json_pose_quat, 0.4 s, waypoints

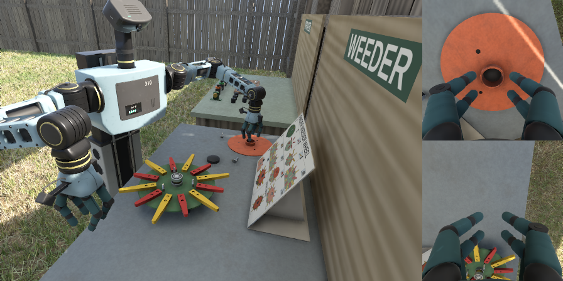R 434 -407 198, 2 -1 -100, -92 -39 -1, 30, tips 19 -23 131, 19 23 131, -19 23 131, -19 -23 131. L 369 474 55, 0 0 -100, 15 99 0, 53, tips 18 35 131, 19 -34 131, -19 -35 131, -19 34 131. Base. Camera 898 -578 619, -53 71 -46, 79 61 3
{"right": {"position": [0.434, -0.407, 0.198], "rotation": [0.000, 0.833, -0.554, 0.011], "gripper": 0.030, "thumb": [0.019, -0.023, 0.131], "index": [0.019, 0.023, 0.131], "middle": [-0.019, 0.023, 0.131], "ring": [-0.019, -0.023, 0.131]}, "left": {"position": [0.369, 0.474, 0.055], "rotation": [0.000, -0.075, -0.997, 0.001], "gripper": 0.053, "thumb": [0.018, 0.035, 0.131], "index": [0.019, -0.034, 0.131], "middle": [-0.019, -0.035, 0.131], "ring": [-0.019, 0.034, 0.131]}, "base": [0.000, 0.000, 0.000]}

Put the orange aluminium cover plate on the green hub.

{"right": {"gripper": 0.029, "middle": [-0.019, 0.022, 0.131]}, "left": {"position": [0.368, 0.474, 0.024], "gripper": 0.042, "thumb": [0.018, 0.028, 0.131], "index": [0.019, -0.028, 0.131], "middle": [-0.019, -0.028, 0.131], "ring": [-0.019, 0.028, 0.131]}}
